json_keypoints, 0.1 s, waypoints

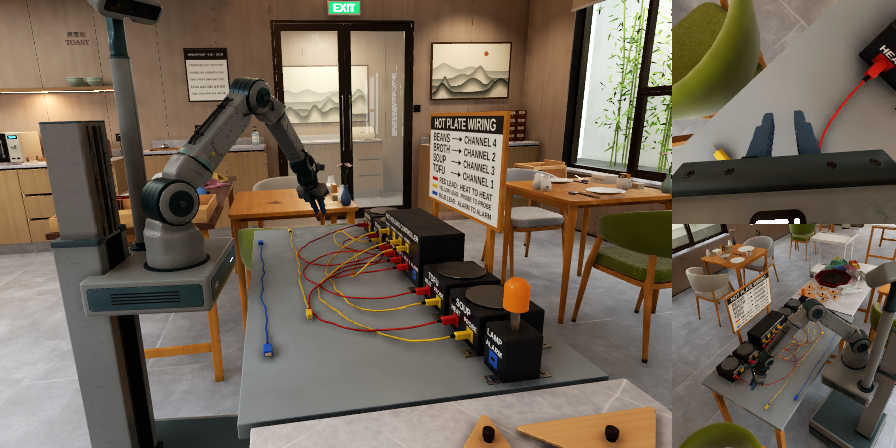R 440 537 87, 27 40 -87, 84 -54 1, 23. Base. Camera 434 -1094 441, 4 97 -24, 100 -5 -3
{"arm": {"points": [408.2, 488.5, 192.3, 422.1, 548.6, 87.1, 458.3, 525.5, 87.5]}, "base": [0.0, 0.0, 0.000]}

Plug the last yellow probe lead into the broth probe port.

{"arm": {"points": [378.1, 486.6, 191.5, 376.9, 548.9, 86.7, 417.7, 535.3, 87.0]}, "base": [0.2, 0.0, -0.001]}
